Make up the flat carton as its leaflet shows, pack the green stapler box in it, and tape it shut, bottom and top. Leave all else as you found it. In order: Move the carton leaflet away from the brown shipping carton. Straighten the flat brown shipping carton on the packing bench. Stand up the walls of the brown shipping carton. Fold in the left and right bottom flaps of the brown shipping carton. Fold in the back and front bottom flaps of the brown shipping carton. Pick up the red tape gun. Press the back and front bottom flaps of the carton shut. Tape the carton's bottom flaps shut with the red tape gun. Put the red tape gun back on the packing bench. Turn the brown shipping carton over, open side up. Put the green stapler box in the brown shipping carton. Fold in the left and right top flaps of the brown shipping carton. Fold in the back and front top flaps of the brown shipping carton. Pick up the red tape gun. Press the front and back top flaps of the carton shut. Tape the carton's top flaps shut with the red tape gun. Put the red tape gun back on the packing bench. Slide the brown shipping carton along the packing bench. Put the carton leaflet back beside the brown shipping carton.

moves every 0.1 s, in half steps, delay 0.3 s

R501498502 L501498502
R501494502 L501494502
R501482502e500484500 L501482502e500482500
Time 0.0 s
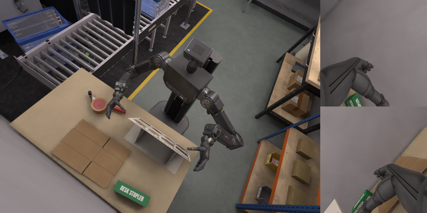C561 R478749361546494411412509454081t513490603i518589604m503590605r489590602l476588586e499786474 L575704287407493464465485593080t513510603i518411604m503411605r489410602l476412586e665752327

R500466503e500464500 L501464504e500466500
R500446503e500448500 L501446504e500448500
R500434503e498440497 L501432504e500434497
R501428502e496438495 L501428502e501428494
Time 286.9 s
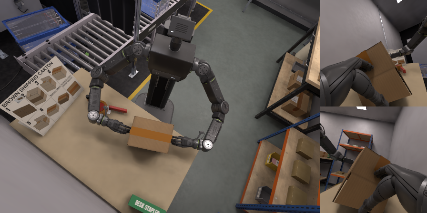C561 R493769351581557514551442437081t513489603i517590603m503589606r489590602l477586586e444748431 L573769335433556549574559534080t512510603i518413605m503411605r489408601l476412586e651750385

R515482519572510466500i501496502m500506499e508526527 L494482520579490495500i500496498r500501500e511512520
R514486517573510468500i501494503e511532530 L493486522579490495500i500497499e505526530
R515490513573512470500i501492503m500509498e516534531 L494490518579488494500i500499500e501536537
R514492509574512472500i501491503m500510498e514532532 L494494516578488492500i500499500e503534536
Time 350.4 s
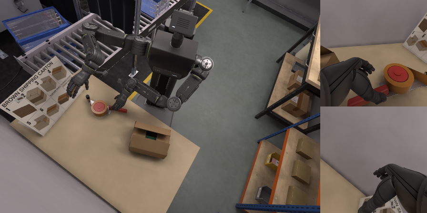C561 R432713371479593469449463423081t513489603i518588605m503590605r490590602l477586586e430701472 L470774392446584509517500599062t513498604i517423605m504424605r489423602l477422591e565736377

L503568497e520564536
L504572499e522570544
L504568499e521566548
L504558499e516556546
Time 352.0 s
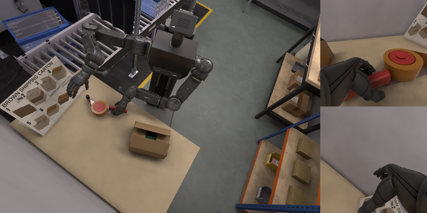C561 R432713371479593469449463423081t513489603i518588605m503590605r490590602l477586586e430701472 L469794391447584510519500598051t513492604i517429605m504429605r490428602l477427592e571755390

Lt500496500i500505500m500505500r500505500l500505500
Lt500496500i500505500m500505500r500505500
Lt500496500i500505500m500505500r500505500l500504500
Lt500496500i500505500m500505500r500505500l500505500
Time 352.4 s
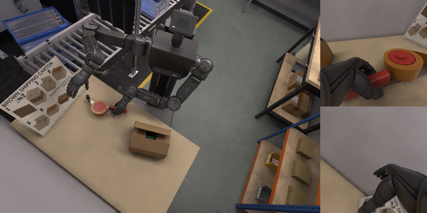C561 R432713371479593469449463423081t513489603i518588605m503590605r490590602l477586586e430701472 L469794391447584510519500598039t512487604i517435605m504435605r490434602l477434592e571755390

Lt500496500i500505500m500505500r500505500
Lt500496500i500505500m500505500r500505500l500505500
Lt500496500i500505500m500505500r500505500l500505500
Lt500496500i500505500m500505500r500505500l500505500
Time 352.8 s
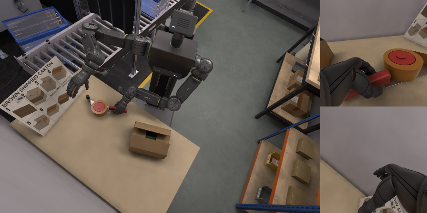C561 R432713371479593469449463423081t513489603i518588605m503590605r490590602l477586586e430701472 L469794391447584510519500598028t513482604i517441605m504441605r490440602l477440592e571755390

Lt500496500i500505500m500505500r500505500l500505500
Lt500496500i500505500m500501500r500505500l500505500
Lt501491498i500504499m500502499r500505500l500505500
Lt503474490i500512495m500506497r500504499
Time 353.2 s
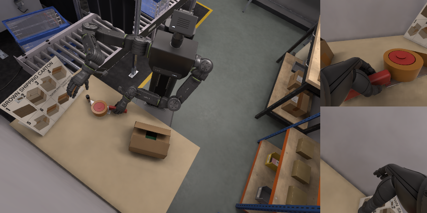C561 R432713371479593469449463423081t513489603i518588605m503590605r490590602l477586586e430701472 L469794391447584510519500598020t513479605i517446606m504446606r490446602l477445592e571755390

Lt505460479i499520491m500511495r501506498
Lt506458475i499522489m500512494r501508497l500503499
Lt506458475i500523489m500513494r501507497l501504499
Li502524489m501513495
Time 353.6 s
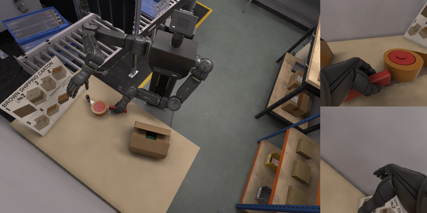C561 R432713371479593469449463423081t513489603i518588605m503590605r489590602l477586586e430701472 L469794391447584510519500598016t513477604i516448605m504448605r489448603l477449592e571755390

Lt504459476
Lm501512495r500505498l500501500
hold
hold
hold
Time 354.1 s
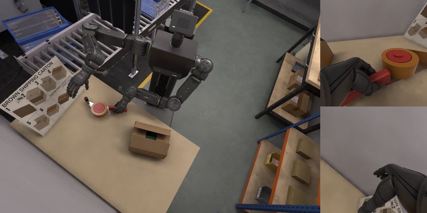C561 R432713371479593469449463423081t513489603i518588605m503590605r490590602l477586586e430701472 L470794391447584510519500598015t515476604i518448605m504449605r490450602l478451592e571755390

Lt503458475l500502499
hold
hold
hold
hold
hold
Lt502458475l501501500
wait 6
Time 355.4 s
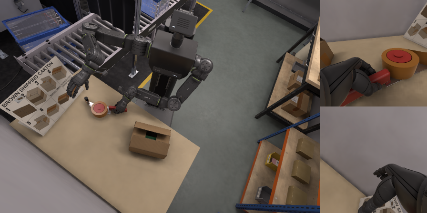C561 R432713371479593469449463423081t513489603i518588605m503590605r490590602l477586586e430701472 L469794391447584510519500598015t514476604i518448605m503449605r489450602l478451592e571755390

hold
hold
Lt501458475r501506498
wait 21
Lt500458475
hold
hold
hold
hold
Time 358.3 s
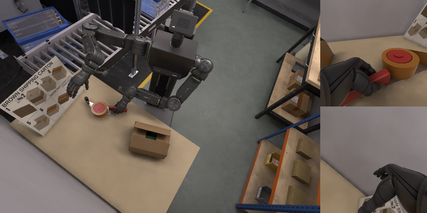C561 R432713371479593469449463423081t513489603i518588605m503590605r490590602l477586586e430701472 L469794391447584510519500598015t513476604i518448605m503449605r490449602l477451592e571755390

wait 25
Lm501511495r501507497
hold
hold
hold
hold
hold
hold
hold
hold
hold
hold
hold
hold
hold
hold
hold
hold
hold
hold
hold
Lm501511496
hold
hold
hold
Lm500510496
hold
hold
hold
hold
hold
hold
hold
hold
hold
hold
hold
hold
hold
hold
hold
hold
hold
hold
hold
hold
hold
hold
hold
Ll502502499
hold
hold
hold
Ll500501500
hold
hold
hold
hold
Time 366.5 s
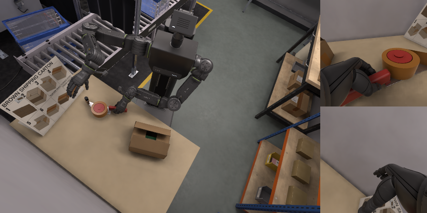C561 R432713371479593469449463423081t513489603i518588605m503590605r490590602l477586586e430701472 L469794391447584510518500598015t513476604i518448605m505448605r490449602l478450592e571755390

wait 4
L502490501
L502480501
L502462500500502500500
L500444498500506498500
L491420488497514495500
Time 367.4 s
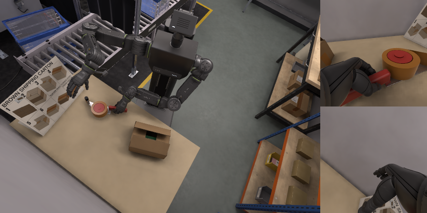C561 R432713371479593469449463423081t513489603i518588605m503590605r490590602l477586586e430701472 L469793391447584510518500598015t513476604i518448605m505448605r490449602l478450592e571754390

L483398475495526489500e478440454
L475378457491540482500t501459476i499526488r500506498l500502499e470388421
L473364443485554475500e466344406
L478354429480562472500e472316406
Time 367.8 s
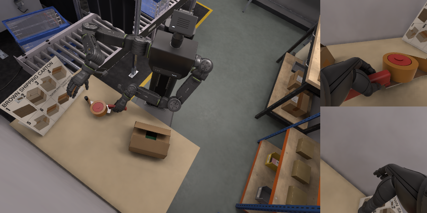C561 R432713371479593469449463423081t513489603i518588605m503590605r490590602l477586586e430701472 L468783389450586513524500597015t513476604i518447606m505448606r490449602l478450592e569750386

L485350423476566469500e485318425
L497348422472568470500e492326446
L505348422470568472500e503348464
Re500502500 L515354422466566473500e508356475
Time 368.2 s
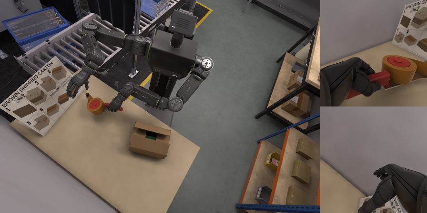C561 R431713370479593469449463423081t513489603i518588605m503590605r490590602l477586586e430701472 L465763379470594517553502585015t513476604i516447606m505448606r489450602l477451591e565725371

R507500502500498498500 L522358424463566474500e515368486
R518508506499494496500 L529364427459564475500e513390493
R534520510499490490500 L532366432457564478500e520396499
R562538517501482481500 L537374435453562479500e523404502
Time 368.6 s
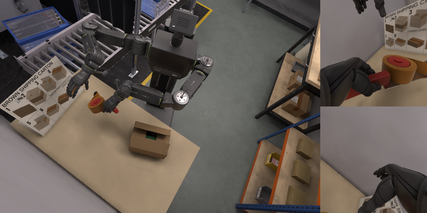C561 R432713371479593469449463423081t513489603i518588605m503590605r490590602l477586586e430701473 L467741366491599506581503559015t513476604i516447606m505448606r489450602l477450591e565701366

R588558523501472473500 L540380440452562481500e525418502
R610572528502464467500 L542384448450560482500e529434501
R623582530503460462500 L544392454447560485500e535434499
R630584531502460460500 L543400464445558485500e540434502
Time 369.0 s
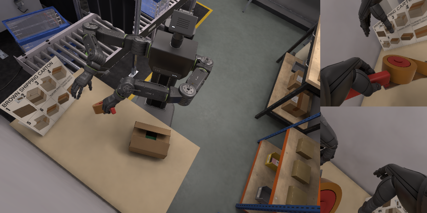C561 R440718372490594468453467418081t513489603i518588605m503590605r489590602l477586586e431702476 L472721354503598482596502526015t513476604i516447606m505448606r489450602l477450591e569685366

R634586530504458460500 L543408473442554490500e545440499
R635578521502458460500 L537420484440550492500e549452498
R638570508502460460500 L532434494443544496500
R644558490503462462500 L525450500452536498500
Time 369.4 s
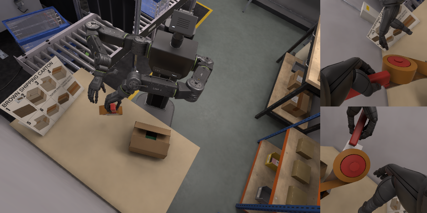C561 R460732377515594470466477409081t513489603i518588605m503590605r489590602l477586586e433705481 L479704347501588453600496495015t513476604i516447606m505448606r489449602l477450591e576674366

R649546477503464464500 L517464504465526501500t502459476i501526487m499511495l500501500e527494491
R655538467503464464500 L511480503480516501500e515502492
R655534461502464467500
R651528451501468471500e494476332 L505494503496502501500
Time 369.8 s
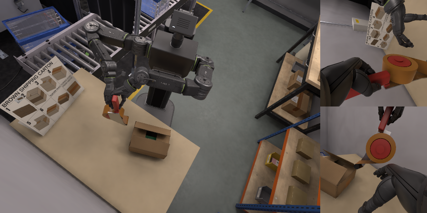C561 R482742377540589478482484403081t513489603i518588605m503590605r489590602l477586586e431704474 L482695345489572431596490475015t512476604i516447606m505448606r489449602l477450591e583669365

R645522445502474475500
R637514432501482481500
R631506421
R624500411499494494500
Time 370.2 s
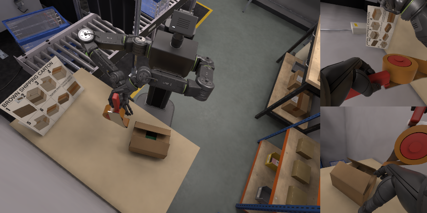C561 R506747369557581487497487401081t513489603i518588605m503590605r489590602l477586586e429700449 L482694345487568428595489472015t512476604i516447606m503448606r489449602l477449592e584670365

R620498405e567510341
R618496404e580510352
R616494404e589510364
R614494405498502499500e595508377
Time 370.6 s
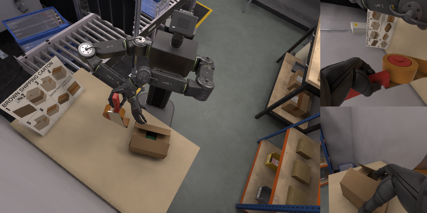C561 R526748356561579491501488401081t513489603i518588605m503590605r489590602l477586586e436701423 L482694345487568428595489472015t512476604i516447606m503448606r489449602l477449592e583670365

R612496405e598510390
R600504415498508499500e594518408
R585514429498516499500e587532426 L503500503
R560534452497526497500 L503516503
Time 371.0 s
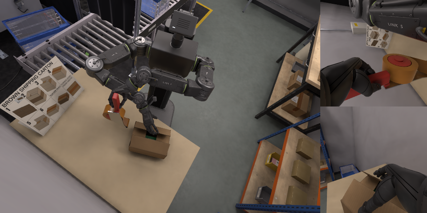C561 R543748341562578491501488401081t513489603i518588605m503590605r489590602l477586586e450702402 L482694345487568428595489472015t512476604i516447606m503448606r489449602l477449592e583670365

R538548472495536495500 L503534503
R519558487494540493500 L501568504
R509562496493540489500 L499598504
R506562500493532487500e523586509 L495618505499500496500e492550484
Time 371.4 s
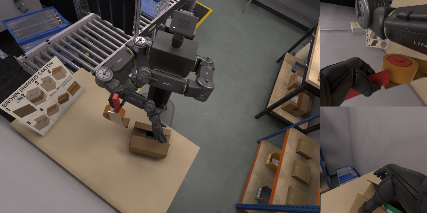C561 R554752331561578484491488401081t513489603i518588605m503590605r489590602l477586586e462708393 L483696345487568428595489472015t512476604i516447606m503448606r489449602l477449592e583671364

R506558500492524484500e518578514 L491624506499500494500
R508556500492514484500e515570517 L487618507498500490500e469566491
R510552499491508482500l499500501e512568522 L482610511497500486500e464586495
R510548499489502482500e508562523 L480602509498500484500m501512494l500502500e458590498
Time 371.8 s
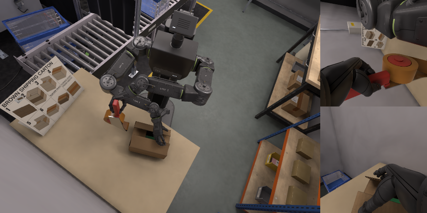C561 R555762330562573470472485405081t513489603i518588605m503590605r489590602l478587586e466722394 L482713345488568428595488473015t512476604i516447606m503448606r489449602l477449592e582678362

R508544500489500482500l498499501 L480592509498500486500e456578505
R506536500490498486500l497500500 L485574506497500488500e469556508
R506528500t496502500r499499501 L491554504498500492500e477542508
R506522500t494502500r499498501 L497530503m500512495l500503499e486530503
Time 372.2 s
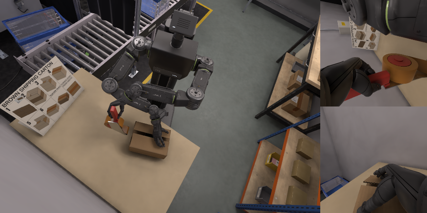C561 R556768330568565465467483407081t516488603i518588605m503590605r490591602l478587586e467732397 L478731346494568427594480473015t512476604i516447606m504448606r489449602l476450592e576691361

Rt492502500l496501500
Rt490502500l495501499 L502502501
Rt489503500r498498500
Rt489503500
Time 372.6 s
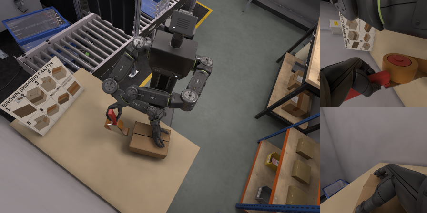C561 R556770330570561463467482407081t518488603i518588605m503590605r490591602l478587586e467735399 L477738346496568426593476473015t512476604i516447606m504448606r489449602l476450592e573696362

Rt488503500l495501499
Rr498497501
Rt488504499 Ll502503500
Rt487505499l496502499
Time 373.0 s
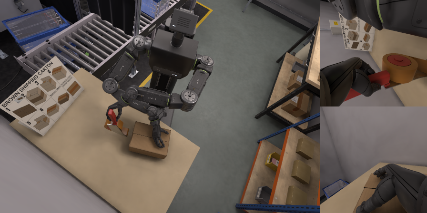C561 R557771330570561463467482407081t517489603i518588605m503590605r490591601l477587586e467735399 L477738346496568426593476473015t512476604i516447606m504448606r489449602l476450592e573697362

hold
Rt486506499l496502499
Rt486506500r499496502
Rl497500500
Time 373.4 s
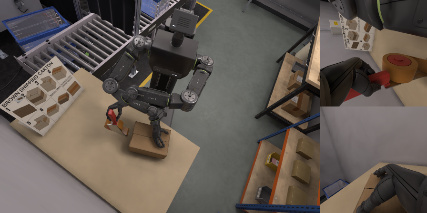C561 R557771330570561463467482407081t516489603i518588605m503590605r489591601l476589585e467735399 L477738346496568426593476473015t512476604i516447606m504448606r489449602l477450592e573697362

Rt488505500r499495502
Rt489505499l498499500
Rt491505499l498499501 L507498496500502498500
Rt493504500r499495501l498498501 L511500493498504499500
Rl498500500 L520502489498506499500
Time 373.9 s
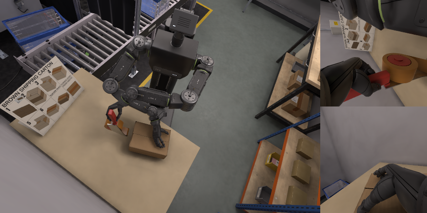C561 R557771330570561463467482407081t515490603i518588605m503590605r489591602l475589585e468735399 L477738346496568426593476473015t512476604i516447606m504448606r489449602l477451592e573697362

Rt494504500r499495501l498498501 L528504489498508499500
Rl498500500 L538504488500508498500
Rr498495502 L544500487500508498500
L550496487499508496500
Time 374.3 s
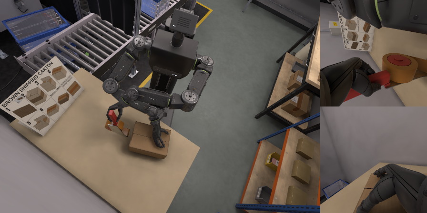C561 R557771330570561463467482407081t517489602i518588605m503590605r490591602l476589585e467735399 L478739345495567426592475471015t512476604i516447606m504448606r489449602l477451592e575697361

Rt493505501l498499500 L555490488500510494500
L557486488500512492500i500527486
L557486488500514492500
R504508499500500500500l498500500 L554486486498516492500
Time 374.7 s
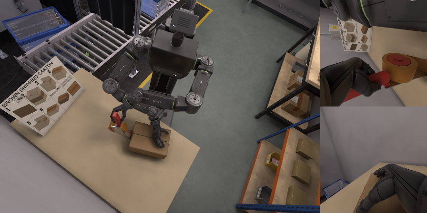C561 R557771330570561463467482407081t518489602i518588605m503590605r490591602l476589585e467735399 L485739343492566426591474467015t513476604i516447606m504448606r489450602l477452592e583697358

Rr497495501l498497502 L550486487498516492500r500501500l499500500
Rl498496502 L545488489498514490500
Rl498495503 L537488493498512490500t494460476m499509496r500502500
Rl498495503 L528490495496510491500
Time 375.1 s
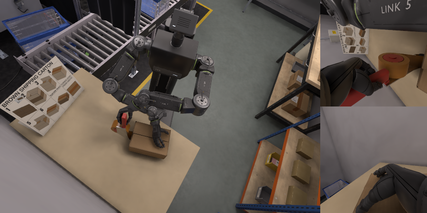C561 R557771330570561463467482407081t518489602i518588605m503590605r490590602l476588585e467735399 L493737341489566426587471460015t518475604i517446606m504450605r490454600l478453592e592695355

Rl499497502 L520492497496508493500t491461476i499530485m500508496r500503499
Rl499495502 Li499529486r500502499e506484500
Rl499493503
Lt490462477i500531485r500501500
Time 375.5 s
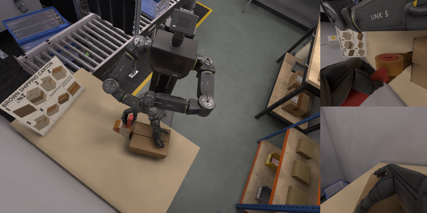C561 R557771330570561463467482407081t518489602i518588605m503590605r489589602l476587586e467735399 L498736340486566426583467455014t521474604i517444606m503450605r490456600l477453592e596694355

Rl499493503
Rl498493503
Rl498492503 Li500532484r500502500
Rr499497500l498492503 L505498503499502494500
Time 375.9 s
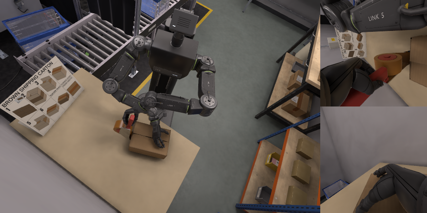C561 R557771329570561463467482407081t518489602i518588605m503590605r489589602l477584587e467735399 L499735340485565426582467454014t521473604i516444606m503450605r490457600l477453592e597693355

Rl498492503 L505498503496506493500
Rr499498500 L507498504491512488500r500499500
L510496508483518484500t490462477i500531485r500498501
Rr499499501 L512496507478524479500i500530486
